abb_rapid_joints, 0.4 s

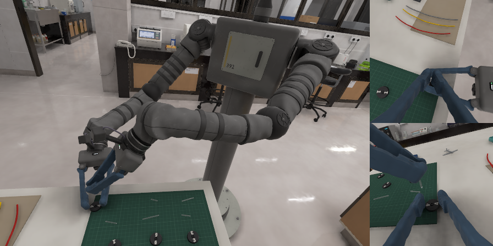R joints 34 21 -24 62 105 -49 127, 740 -149 822, 62 71 -34, 73 -68 -7, 28. L joints 61 -4 -56 54 -159 68 170, 738 -139 894, 50 -41 -76, -62 -78 1, 2. Camera 907 189 1312, -75 -40 -53, -53 84 12
T_ROB_R: MoveAbsJ [33.6,21.4,-24.2,61.7,105.5,-49.0,126.9], vmax, fine, tool0;
T_ROB_R: g_MoveTo 28.2;
T_ROB_L: MoveAbsJ [61.5,-4.4,-56.1,54.2,-158.6,68.5,170.4], vmax, fine, tool0;
T_ROB_L: g_MoveTo 1.5;

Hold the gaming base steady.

T_ROB_R: MoveAbsJ [32.3,21.8,-25.0,64.7,102.8,-47.1,127.5], vmax, fine, tool0;
T_ROB_R: g_MoveTo 28.1;
T_ROB_L: MoveAbsJ [61.2,-3.8,-56.3,55.3,-158.8,68.9,170.7], vmax, fine, tool0;
T_ROB_L: g_MoveTo 0.0;
